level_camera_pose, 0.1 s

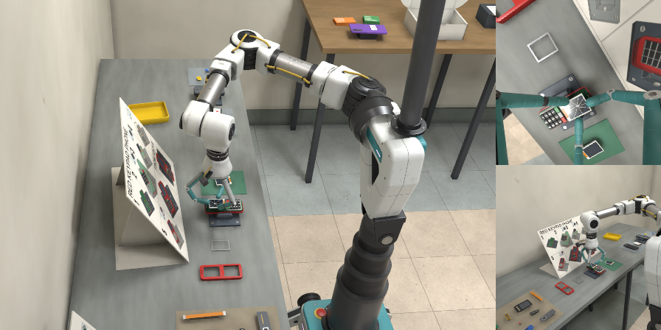R -7 1244 1281, 0 100 0, -60 0 80, 34, tips 0 -24 167, 18 11 166, -21 13 167. Camera 1266, 5 64 77, 100 -7 0
R498811570500600500440500580034t500500500i500500500m500500500

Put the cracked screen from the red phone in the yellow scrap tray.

R498808570500600500440500580019t500503498i498499500m505496497
